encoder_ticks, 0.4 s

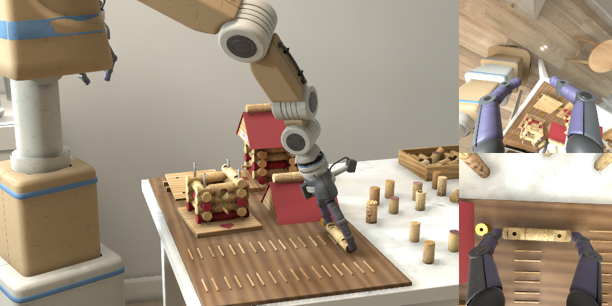R joints 62 36 -122 53 -23 -10 -129, 464 -450 34, 35 -15 -93, -40 -92 0, 120, tips 0 -66 148, 0 71 146. L joints 92 50 -101 126 -81 -5 -4, 300 300 270, 0 0 -100, 99 17 0, 48, tips 0 33 146, 0 -32 146. Torso joints 645. Base. Camera -611 -1517 658, 57 77 -29, 80 -60 -1
2749,2454,658,2649,1791,1929,575,120,0,-66,148,0,71,146,3092,2615,897,3485,1122,1990,2001,48,0,33,146,0,-32,146,645,0,0,2048

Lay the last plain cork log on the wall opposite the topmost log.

2738,2441,658,2627,1794,1935,575,126,0,-72,146,0,71,146,3092,2615,897,3484,1122,1990,2001,48,0,33,146,0,-32,146,645,0,0,2048
